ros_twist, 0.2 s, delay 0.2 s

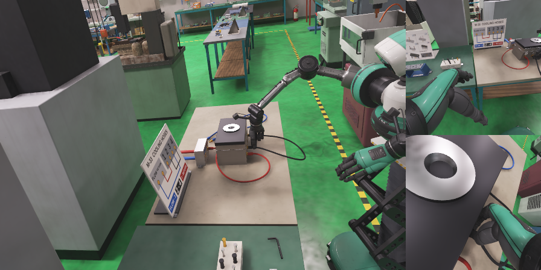R 567 -361 48, 14 31 -94, -24 -91 -34, 4, tips 13 37 124, 21 58 125, 6 54 126, -10 41 58, -21 40 52. L 366 252 261, -1 -51 -86, -100 3 -1, 96, tips 15 12 123, 21 -106 124, 4 -106 125, -13 -107 122, -28 -104 102. Base. Camera 868 1048 880, -3 -89 -45, -98 10 -14

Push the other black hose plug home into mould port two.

right_twist: {linear: {x: 0.007, y: 0.000, z: 0.002}, angular: {x: 0.00, y: 0.00, z: 0.00}}
right_gripper: {position: 0.000}
right_thumb: {thumb_x: 0.000, thumb_y: 0.000, thumb_z: 0.000}
right_index: {index_x: 0.000, index_y: 0.000, index_z: 0.000}
right_middle: {middle_x: 0.000, middle_y: 0.000, middle_z: 0.000}
right_ring: {ring_x: 0.000, ring_y: 0.000, ring_z: 0.000}
right_little: {little_x: 0.000, little_y: 0.000, little_z: 0.000}
left_twist: {linear: {x: -0.021, y: 0.003, z: 0.007}, angular: {x: 0.00, y: -0.02, z: 0.00}}
left_gripper: {position: 0.096}
left_thumb: {thumb_x: 0.000, thumb_y: 0.000, thumb_z: 0.000}
left_index: {index_x: 0.000, index_y: 0.000, index_z: 0.000}
left_middle: {middle_x: 0.000, middle_y: 0.000, middle_z: 0.000}
left_ring: {ring_x: 0.000, ring_y: 0.000, ring_z: 0.000}
left_little: {little_x: 0.000, little_y: 0.000, little_z: 0.000}
cmd_vel: {linear: {x: 0.000, y: 0.000}, angular: {z: 0.00}}
